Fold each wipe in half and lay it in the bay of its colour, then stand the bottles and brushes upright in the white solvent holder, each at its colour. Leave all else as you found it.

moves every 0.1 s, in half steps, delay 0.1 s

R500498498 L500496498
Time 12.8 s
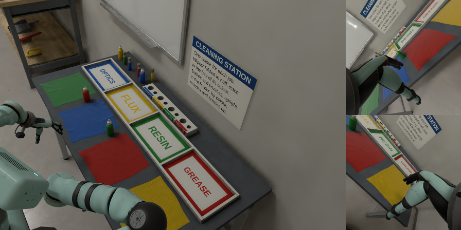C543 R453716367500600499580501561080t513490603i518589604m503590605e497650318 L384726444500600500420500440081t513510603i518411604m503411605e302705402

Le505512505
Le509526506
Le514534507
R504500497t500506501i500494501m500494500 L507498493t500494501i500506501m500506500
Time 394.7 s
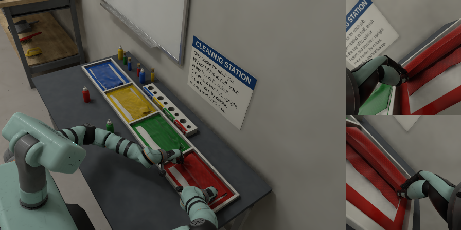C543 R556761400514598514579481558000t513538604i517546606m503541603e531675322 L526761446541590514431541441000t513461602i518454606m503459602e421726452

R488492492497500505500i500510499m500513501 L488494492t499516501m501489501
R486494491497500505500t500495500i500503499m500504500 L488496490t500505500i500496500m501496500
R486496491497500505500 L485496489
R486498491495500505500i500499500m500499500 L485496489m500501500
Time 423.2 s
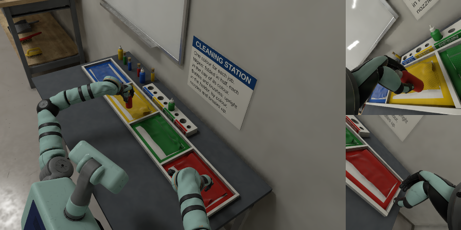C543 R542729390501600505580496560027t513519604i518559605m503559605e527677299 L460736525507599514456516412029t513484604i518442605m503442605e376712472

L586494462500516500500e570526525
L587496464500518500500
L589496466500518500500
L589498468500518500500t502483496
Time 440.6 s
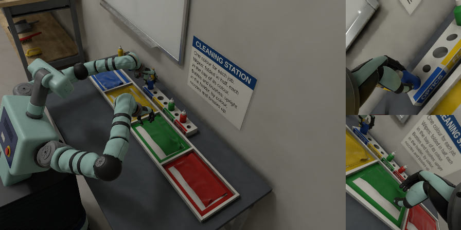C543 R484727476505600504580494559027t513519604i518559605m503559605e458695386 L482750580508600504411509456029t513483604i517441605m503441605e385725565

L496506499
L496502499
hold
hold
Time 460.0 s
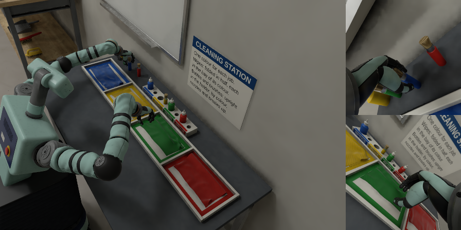C543 R484727477505600504580494559027t513519604i518559605m503559605e458694386 L443754636512599512431517430031t512483605i518439606m503439605e356729584

Lt500496500i500506500m500505500
Lt500496500i500506500m500505500
Lt500495500i500506500m500505500
Lt500495500i500506500m500505500
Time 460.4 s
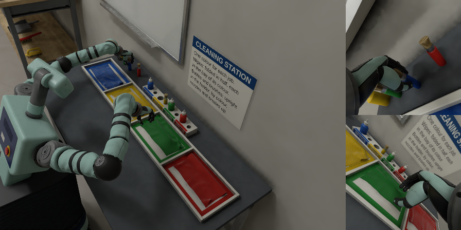C543 R484727477505600504580494559027t513519604i518559605m503559605e458694386 L443754636512599512431517430020t513478605i518446606m504445605e356729584

Lt500500499i500502500m500505500
Lt500496499i500504499m500501500
Lt501490497i499506497m500501498
Lt502484496i499509497m500502498
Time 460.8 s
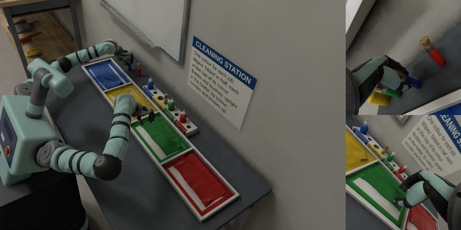C543 R484727477505600504580494559027t513519604i518559605m503559605e458694386 L443753636512599512431517430017t512478605i518449606m503448606e356729584

Lm500503498
hold
Lt501487496
Li500510496
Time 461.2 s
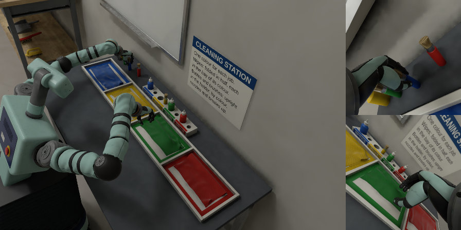C543 R484727477505600504580494559027t513519604i518559605m503559605e458694386 L443754636512599512431517430015t513476604i518449606m503447605e356729584

hold
hold
L497482496
L497466495
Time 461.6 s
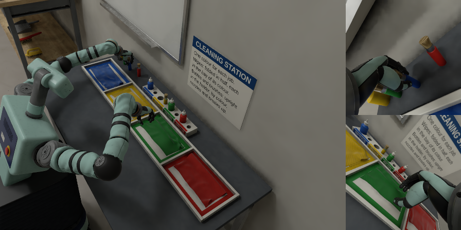C543 R484727477505600504580494559027t513519604i518559605m503559605e458694386 L443753636512599512431516430015t512476604i519450605m503447605e356729584

L494454489
L493446477500502500500
L497450456500504500500
L501458434500508500500
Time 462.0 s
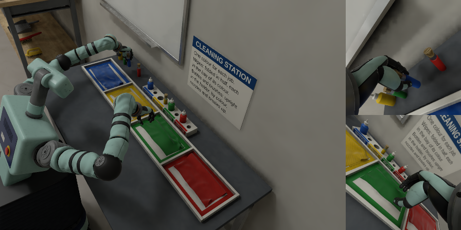C543 R484727477505600504580494559027t513519604i518559605m503559605e458694386 L443744633512599512430517431015t512475604i519450605m503447605e355726584

L509470423500510500500
L517482419498510500500
L522488418498510500500
L527492419498510500500
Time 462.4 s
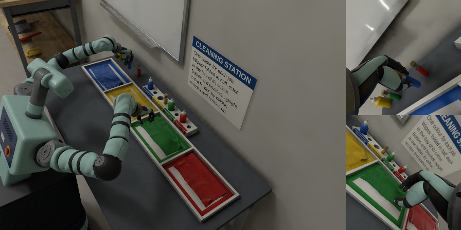C543 R484727477505600504580494559027t513519604i518559605m503559605e458694386 L446738616513599511425517436014t512475604i519450605m503447605e353724585

L531494420498510502500e531494490
L535494422498510502500e538492486
L536494424498510502500
L540494425498510500500t503487496i498508497m501504498
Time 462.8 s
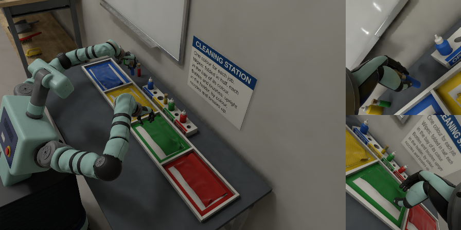C543 R484728477505600504580494559027t513519604i518559605m503559605e458695386 L454738599512599510421515441014t512475604i519450605m503447605e358722583

L540496427498510500500t503488497i498507498m500504499
L542496426498510500500t503489497m500503499
L545498428498512500500t502489497
L545498430498512500500t501488497i500509497m501504499
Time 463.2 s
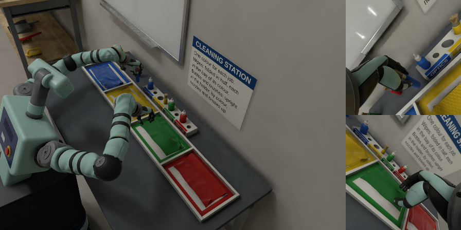C543 R484727477505600504580494559027t513519604i518559605m503559605e458695386 L464738582512599507416514447015t514476604i517449606m503447605e367722579

L551500437498510500500t500490497i500507497m501503499
L556502444500510500500t500491498i500507498
L559506458500508500500t501490497
L558508476500506500500t501489497i499508498
